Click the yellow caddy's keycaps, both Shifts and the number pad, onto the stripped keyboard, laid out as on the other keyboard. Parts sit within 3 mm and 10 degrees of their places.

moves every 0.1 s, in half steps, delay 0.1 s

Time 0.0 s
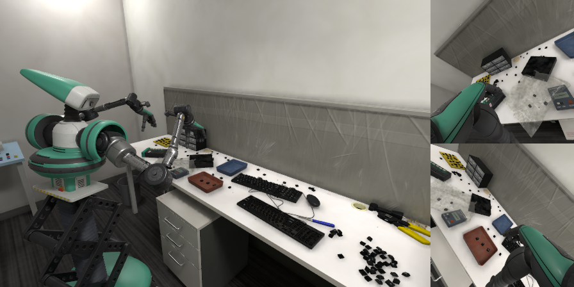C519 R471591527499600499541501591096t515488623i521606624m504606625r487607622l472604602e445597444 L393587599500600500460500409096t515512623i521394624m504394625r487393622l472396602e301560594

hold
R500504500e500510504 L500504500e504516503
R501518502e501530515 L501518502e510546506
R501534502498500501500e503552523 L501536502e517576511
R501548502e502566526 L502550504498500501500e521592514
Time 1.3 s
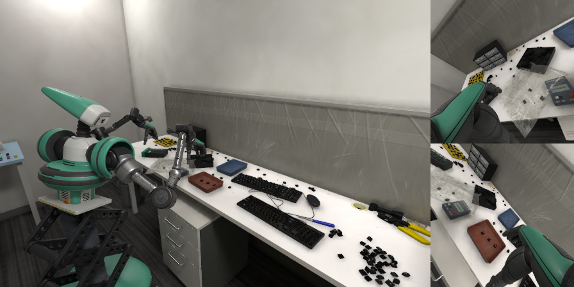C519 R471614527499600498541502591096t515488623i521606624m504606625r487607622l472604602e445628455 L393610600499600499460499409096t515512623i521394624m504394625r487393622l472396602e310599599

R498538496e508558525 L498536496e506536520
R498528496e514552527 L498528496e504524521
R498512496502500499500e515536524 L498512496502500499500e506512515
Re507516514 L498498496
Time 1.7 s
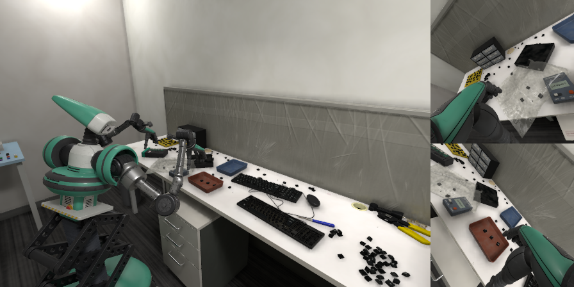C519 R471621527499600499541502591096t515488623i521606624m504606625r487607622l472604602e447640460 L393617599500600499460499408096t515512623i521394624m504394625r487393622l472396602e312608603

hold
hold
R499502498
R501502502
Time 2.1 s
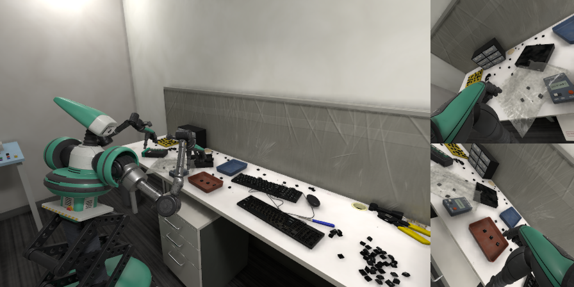C519 R471620526500600499541501591096t515488623i521606624m504606625r487607622l472604602e448642462 L392616599500600500460500409096t515512623i521394624m504394625r487393622l472396602e312607604

Rm500499500
Ri498500500m500488501r500494501l500499500
Ri496500500m500457488r500467498l502482507
Ri495500500m502442464r502438474l505451500
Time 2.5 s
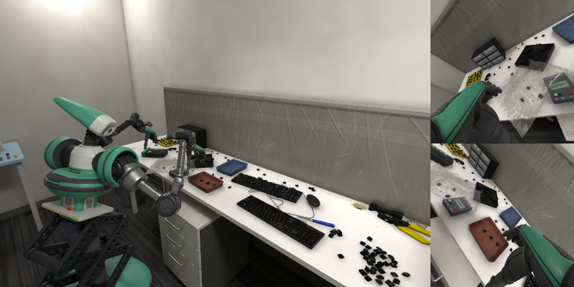C519 R471621527500600499541501591096t515488623i520606624m504599626r487603622l472603603e448642462 L393617599500600500460500409096t515512623i521394624m504394625r487393622l472396602e312608604

Rm502455454r502444453l507437475
Ri498500500m502479465r503468451l505455455
Rl503483458
Rm500498493r500499490l500499479
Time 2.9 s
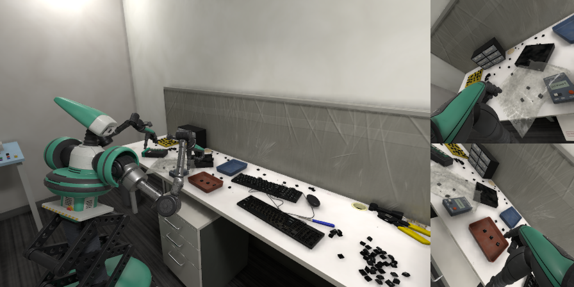C519 R471621527500600499541501591072t515488623i516604624m506544580r490540575l478538573e448642462 L393617599500600500460500409096t515512623i521394624m504394625r487393622l472396602e312608604

Rm500500495l501500496
Rr501500498l501500498
Li498500500m500512501r500507501l500501501
Rr500500498 Li496500500m500543488r500533498l502518507
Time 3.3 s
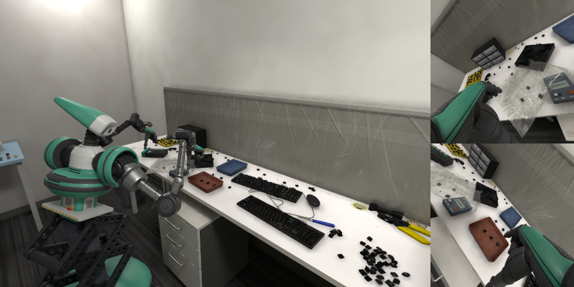C519 R471621527500600499541501591072t515488623i516605624m506544574r490539569l479538561e448642462 L393617599500600500460500409096t515512623i521394624m504394625r487393622l472396602e312608604

Rr500500498 Li495500500m501559464r502562474l505549500
Rl500501499 Lm502545454r502556453l507563474
Li498500500m502521465r503532451l505544454
Rr500501499 Ll503517458
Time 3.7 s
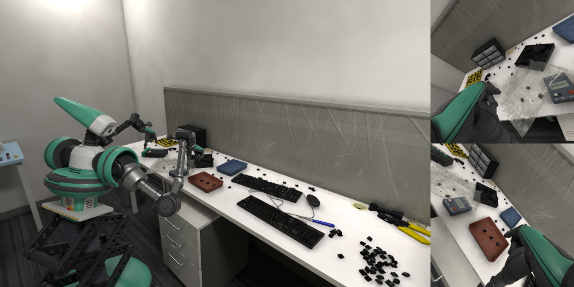C519 R471621527500600499541501591072t515488623i516605624m506544574r490539567l479539560e448642462 L393617599500600500460500408072t515512623i516396624m505454586r490458588l477455592e312608604

Lm501502493r500501490
Lm500500495l501500496
Lr501500498l501500498
R499500503500498500500
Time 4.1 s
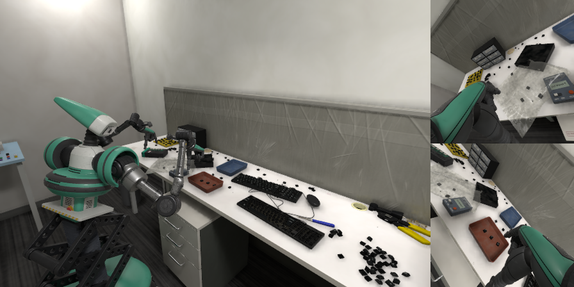C519 R471621527500600499541501591072t515488623i516605624m506544574r490540566l479539559e448642462 L393617599500600500460500409072t515512623i516395624m506456575r490461570l479462562e312608604

R496500509500494500500 Lr500500498
R493500517501490502500e505500511 Lr500500498
R489502523501488502500e506502517
R487502531503484501500e507502519 Lr500499499
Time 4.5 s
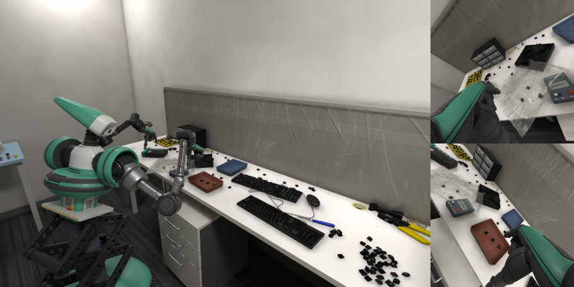C519 R470621529499600500536501593072t515488623i516605624m506544574r490540566l479539559e449642463 L393617599500600500460500408072t515512623i516394624m506456574r490461567l479461560e312608604

R483502538503480501500e507498519
R480502544503476501500e509498522
R475500549503472501500e512496528
R474502554504470500500e513496529
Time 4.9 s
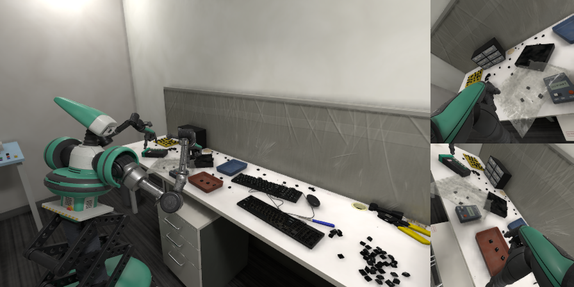C519 R466622538498600501521500598072t515488623i516605624m506544574r490540566l479539559e451641467 L393617599500600500460500409072t515512623i516394624m506456574r490460567l479461560e312608604

R469500558504468500500e512494532
R463500559504466500500e514492536
R457498560504462500500e515490537
R453502562504462500500e515488537
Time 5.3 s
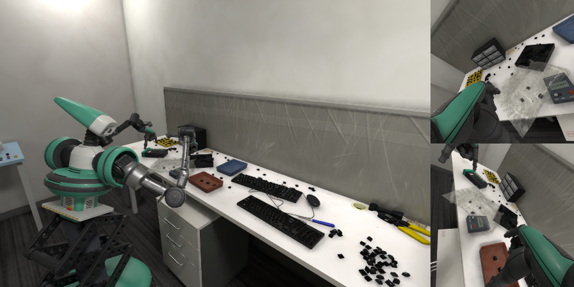C519 R459622550498600502497498600072t515488623i516605624m506544574r490540566l479539559e454639474 L393617599500600500460500409072t515512623i516394624m506456574r490460567l479461560e312608604

R451500563504462500500e513482538
R450500559503460501500e513480538
R447500559503460501500e513478538
R446504557504462498500e512478537
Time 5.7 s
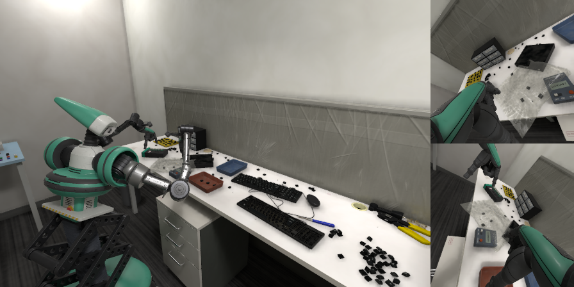C519 R449622563497600503468496595072t515488623i516605624m506544574r490540566l479539559e457635482 L393617599500600500460500408072t515512623i516394624m506456574r490460567l479461560e312608604

R446506552504464498500e510474533
R450508548502466499500e511470530
R452508542502468499500e510466529
R456512541500470500500e510466524
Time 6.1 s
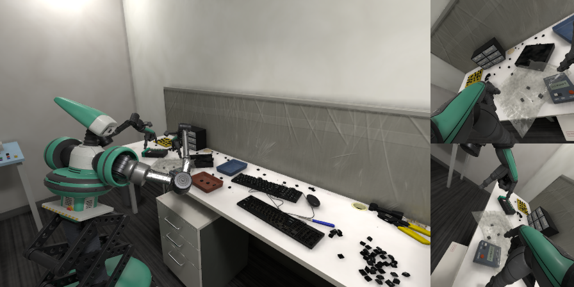C519 R438623574498600503445496583072t515488623i516605624m506544574r490540566l479539559e460629489 L393617599500600500460500409072t515512623i516394624m506456574r490460567l479461560e312608604

R461514538500472500500e508462520
R467518532500474500500e508462516
R473518527500478500500e506462512
R481520525499482498500e505462511
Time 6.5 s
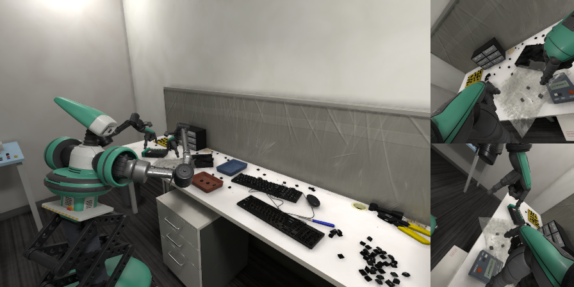C519 R430627581498600501429498570072t515488623i516605624m506544574r490540566l479539559e462621494 L393617599500600500460500408072t515512623i516394624m506456574r490460567l479461560e312608604

R489520522499486498500e505460506
R496522518498488501500e505464504
R502524517498492501500e504466503
R507522514500494500500e502466499 L500498500
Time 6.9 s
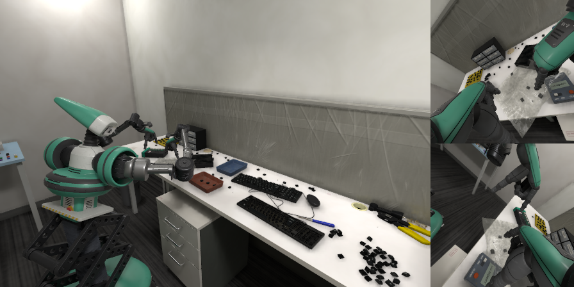C519 R428632586498600499422499563072t515488623i516605624m506544574r490540566l479539559e463614496 L393617599500600500460500408072t515512623i516394624m506456574r490460567l479461560e312608604

R513522512e502468495
R518520509500498500500e502470495
R522520507499500498500e501474497
R525518505e500476496
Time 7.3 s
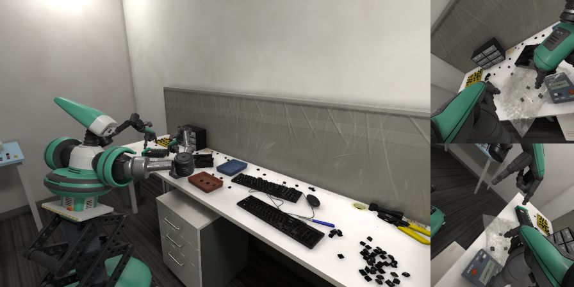C519 R431636588498600499421500561072t515488623i516605624m506544574r490540566l479539559e463607496 L392617599500600500460500409072t515512623i516394624m506456574r490460567l479461560e312608604

R524516503502502499500e500476491
R526514502502504499500e500480491
R525512501e500484491
R523510502502504499500e499482494
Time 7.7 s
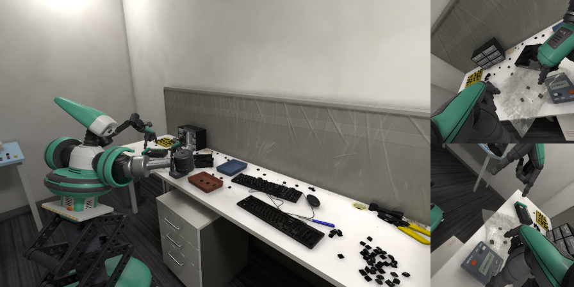C519 R437640589499600499422500562072t515488623i516605624m506544574r490540566l479539559e463602494 L393617599500600500460500409072t515512623i516394624m506456574r490460567l479461560e312608604

R521510501e499486494
R518506500502502499500e499488494
R514506497500502500500
R513504498500502500500
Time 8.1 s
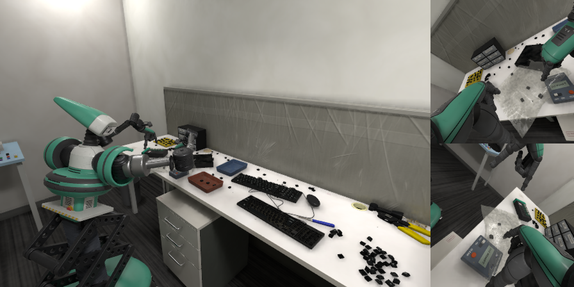C519 R441642589500600500423500564072t515488623i516605624m506544574r490540566l479539559e463599493 L393617599500600500460500409072t515512623i516394624m506456574r490460567l479461560e312608604

R508502498500502500500
R503500501
hold
hold
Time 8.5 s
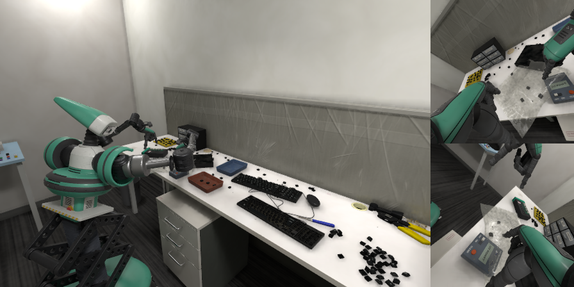C519 R443642589500600500424500565072t515488623i516605624m506544574r490540566l479539559e463599492 L393617599500600500460500409072t515512623i516394624m506456574r490460567l479461560e312608604

hold
R487500505t500503501i500497501 L487502509500502500500t500497501i500503501e477494507
R468500512t500509501i499492501 L470508520500506500500t500491502i500508502e449486515
R438502527t500511501i500489501e497488529 L441514539500512500500t500489501i500511501e407480521
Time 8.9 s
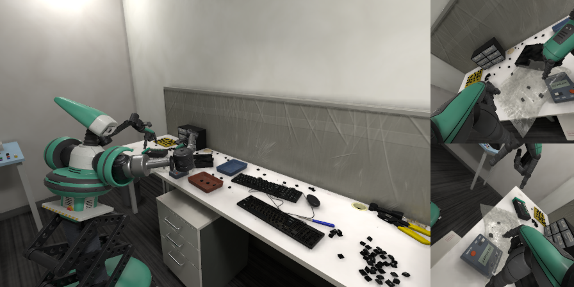C519 R441643590499600500424500565070t515489623i516604624m506544574r490540566l479539559e463599493 L391617600500600500459500409070t515511623i516396624m506456574r490460567l479461560e311607604

R413504540t500512501i500488500e493484544 L418520555500518500500t500488501i500512500e371480516
R394504547499498498500t500510497i500487491e490482559 L401528566500522500500t500491498i500511494e354502505
R384508550t500511491i500487485e484484569 L394536570499522498500t500491493i500512487e354528491
R381512552502498499500t500512484i500489484e478486576 L396552569497522499500t500489485i500512483
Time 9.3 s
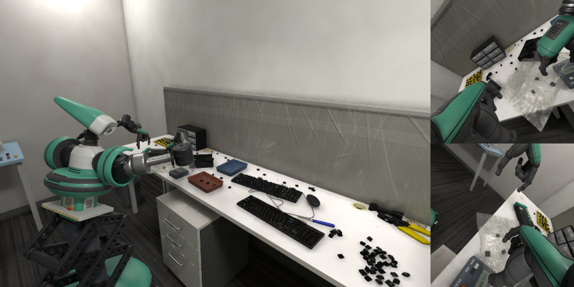C519 R422644598501600499423501564045t515504624i515585621m506544574r490540566l479539559e462596502 L374622612500600501447501415047t515496624i516413622m506456574r490460567l479461560e286605608

R382514554t500510485i501490490e471488580 L401564566498520501500t500489484i500510488e374550464
R382516554501498502500t501510490i502489496e464486584 L407572563500520500500t501491488i501510494
R384522550t501511496i501490499e458492584 L411580559500518500500t501489494i501510499
R392522548t502509499i501495500e453494580 L418578555500516500500t501490498i501510500
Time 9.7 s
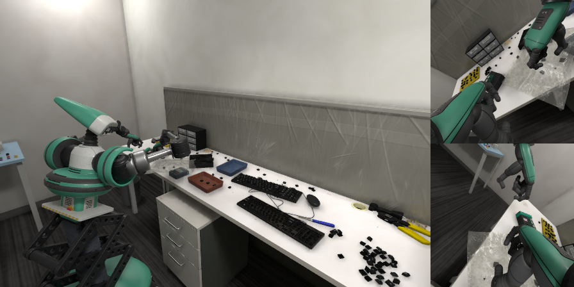C519 R397647609501600499422501563025t516518607i517572608m506544574r490540566l479539559e456593519 L353637626500600500434500424027t516483607i516427608m506456574r490460567l479461560e259614601

R405518542t501510499i500495500e452492569 L426568549502514499500t501489499i501505500
R432514530503498501500t500499499i501498499 L446552534500512500500t500497500i500502499r500500499
R458506519t500503497i502491496m500500498r500500498l500500498 L467532524t500496498i501508496m500500498r500500498l500499498
R482504509t500499500i500498500m501500500r499500500l500499500 L487514509500502500500t500504500i500502500m500501500r500500499l500499500
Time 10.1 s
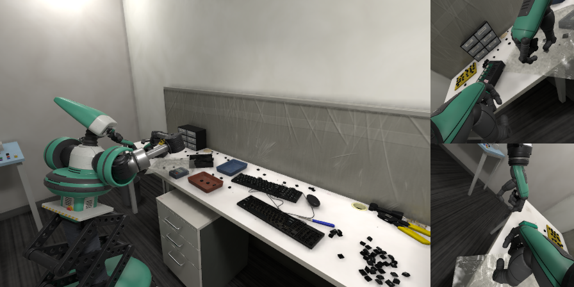C519 R379651617501600500422501562014t517526606i518566607m506544574r490540566l479539559e446592534 L339650635500600500427500431013t517473606i517434607m506456574r490460566l479461560e243616591

Rt500502500m500500501l500500501 L496504502t501498500m500500501
R500500500t500502501i499502502m500500501r500500501l500500501 Lt500497500i500502501m500500501l500500501
Rt501507498i501493497m500500499r500500499l500500499 Lt501489496i502510495m500500498r500499498l500500498
Rt500501500i500500501m500500501r501500500l501500500 Lt500499500i500499500m500499500r500500501l500501500
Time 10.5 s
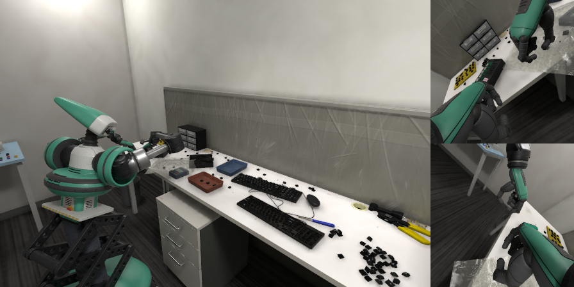C519 R378652618500600500422500562012t517527606i518564607m506544574r490540566l479539560e445592535 L338651636500600500427500432010t517472606i518437607m506457574r490460565l479460560e242616590

Rt501500501i500501501m500500501 Lm500500501
Rt500498502i499504502m500500501r500500501l500500501 Ll500500501 B501501499
Rt500499501 B503505497
B506511495
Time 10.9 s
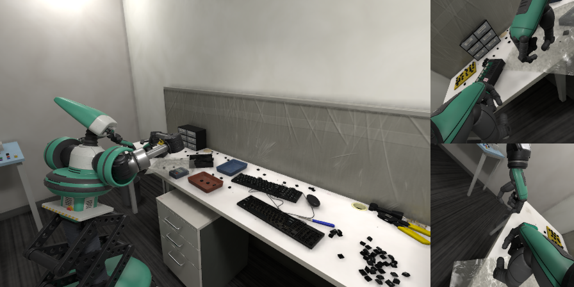C519 R378651618500600500422500562009t518529607i518564608m506543575r490540566l479539560e445593536 L338651636500600500427500432009t517470606i518436607m506457574r490460566l479461560e242616590

B510518492
R496500502 B513524489
B517530485
B520535483
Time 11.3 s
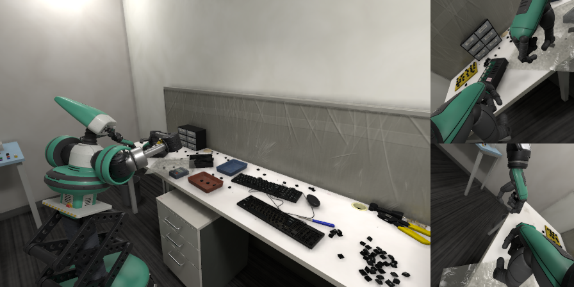C519 R376651623500600500423500564010t518529607i518564608m506543575r490540566l478539560e441592539 L337651642500600500426500433010t517471606i518436607m506457575r490460566l479461559e240616598

B523539480
B525544478
B528548476
B530552475
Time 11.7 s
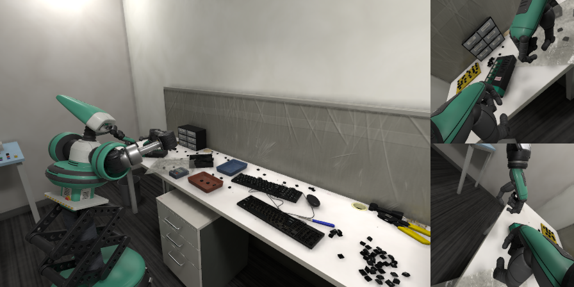C519 R373651635500600500427500568010t518529607i518564608m506543575r490540566l478539560e433592548 L335651657500600500422500437010t517471606i518436607m506457575r490460566l479461559e235616618

B532556473
B534559471
B536561469
B537562469
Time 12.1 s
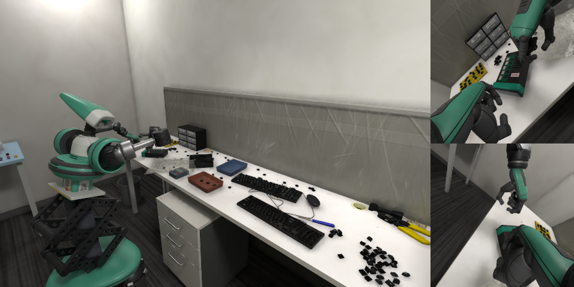C519 R369651656500600500433500575010t518529607i518564608m506543575r490540566l478539560e422592562 L333651681500600500417500445010t517471606i518436607m506457575r490460566l479461559e231616647

B537564468
B537564468
B538565468
B538564469
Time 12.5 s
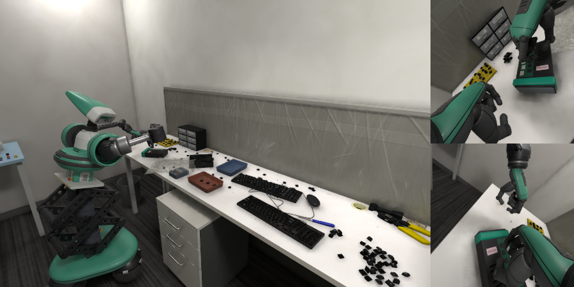C519 R367651678500600500441500581010t518529607i518564608m506543575r490540566l478539560e411592578 L333651706500600500412500453010t517471606i518436607m506457575r490460566l479461559e228616682

B537563469
B536561469
B534560470
B533557472
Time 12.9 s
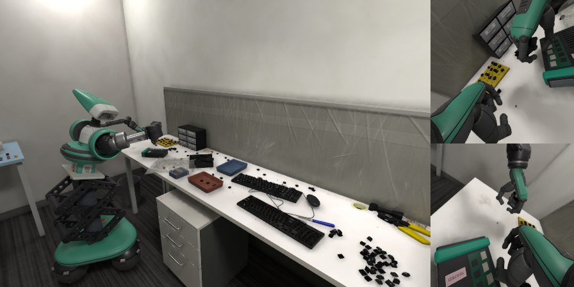C519 R367651699500600500448500586010t518529607i518564608m506543575r490540566l478539560e402592596 L336651730500600500408500461010t517471606i518436607m506457575r490460566l479461559e229616716

B531553474
B529550476
B526546477
B524541479
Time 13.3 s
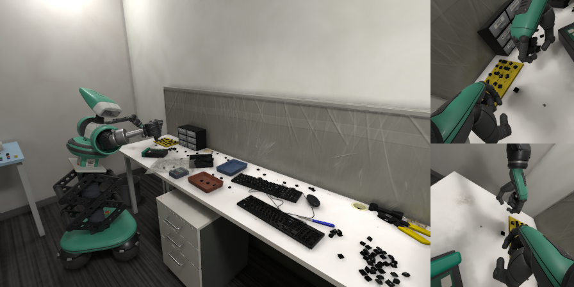C519 R368652717500600500455500589010t518529607i518564608m506543575r490540566l478539560e395592612 L339651750500600500405500468010t517471606i518436607m506457575r490460566l479461559e232616745

L499498498 B521536482
B517531485
B514526488
B511520490
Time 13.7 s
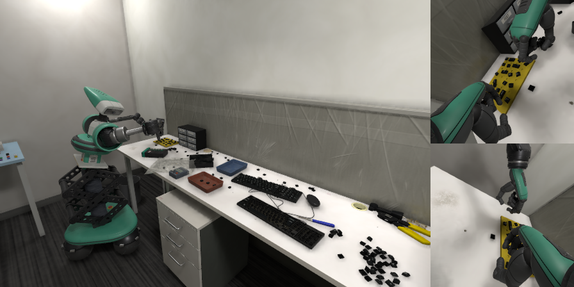C519 R370652728500600500460500591010t518529607i518564608m506543575r490540566l478539560e391592623 L343651763500600500404500473010t517471606i518436607m506457575r490460566l479461559e236616765

B508514493
B504507496
hold
hold
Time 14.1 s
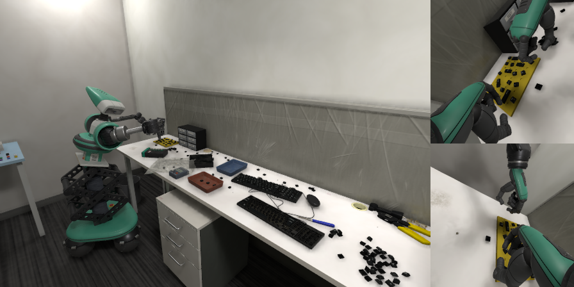C519 R370652732500600500461500592010t518529607i518564608m506543575r490540566l478539560e389592627 L344651767500600500403500475010t517471606i518436607m506457575r490460566l479461559e237616773

hold
hold
hold
R509502504
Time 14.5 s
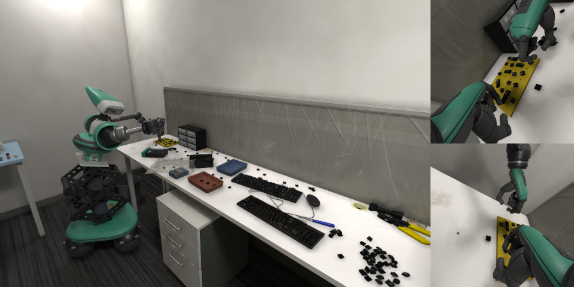C519 R370651732500600500461500592010t518529607i518564608m506543575r490540566l478539560e389592627 L344651767500600500403500475010t517471606i518436607m506457575r490460566l479461559e237616772

R521506510
R536518518
R549530525
R549544525
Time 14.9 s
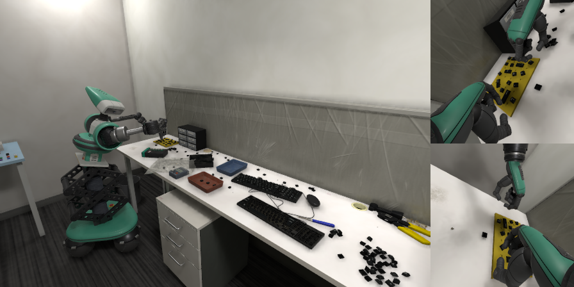C519 R376654735500600500461500592010t518529607i518564608m506543575r490540566l478539560e389595629 L344651767500600500403500475010t517471606i518436607m506457575r490460566l479461559e237616772

R542552521500502500500
R527544513e497522520
R514530506e497510513
hold
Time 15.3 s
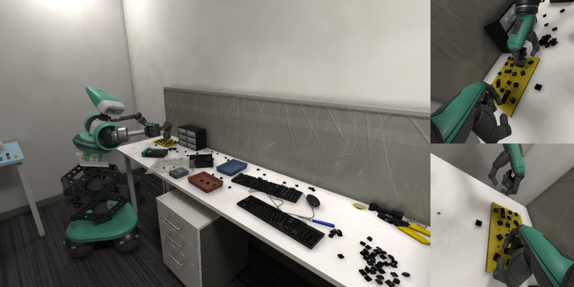C519 R383664739500600500462500592010t518529607i518564608m506543575r490540566l478539560e389602634 L344651767500600500403500475010t517471606i518436607m506457575r490460566l479461559e237616772

R500504500
hold
hold
R502510499500498500500
R504522498498496501500
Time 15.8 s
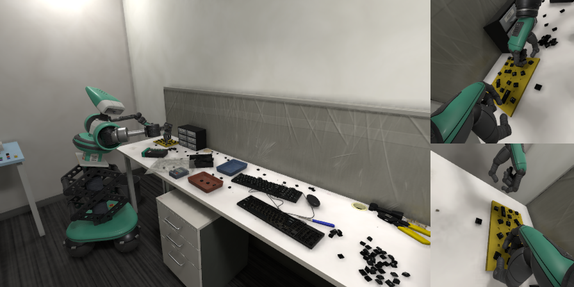C519 R384665739500600500462500592010t518529607i518564608m506543575r490540566l478539560e389602635 L344651767500600500403500475010t517471606i518436607m506457575r490460566l479461559e237616772

R502526499
R500520500
R500512500
hold
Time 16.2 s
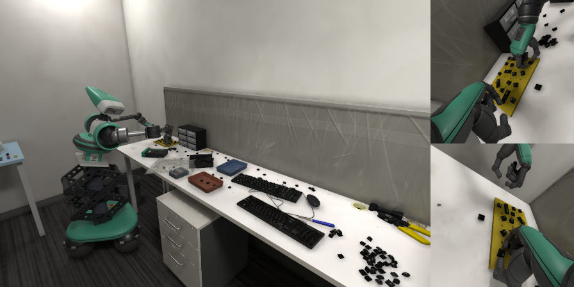C519 R384670739499600499460501592010t518529607i518564608m506543575r490540566l478539560e388605636 L344651767500600500403500475010t517471606i518436607m506457575r490460566l479461559e237616772

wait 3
Rt500503500i500498500
Rt500505500i501495500
hold
Ri500496501
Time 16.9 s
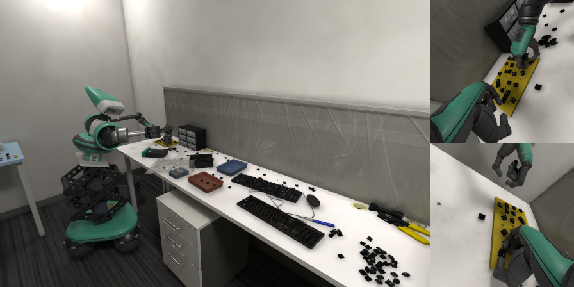C519 R384670739500600499460500592008t518530606i518563607m506543575r490540566l478539560e388606636 L344651767500600500403500475010t517471606i518436607m506457575r490460566l479461559e237616772

Rt500498500i500499500
Rt500501498i500498498m500500498r500500498l501500498
Ri500498498m500500497r500500497
Rt501504498i501497499m500500497l501500497
Rm500500497r500500497
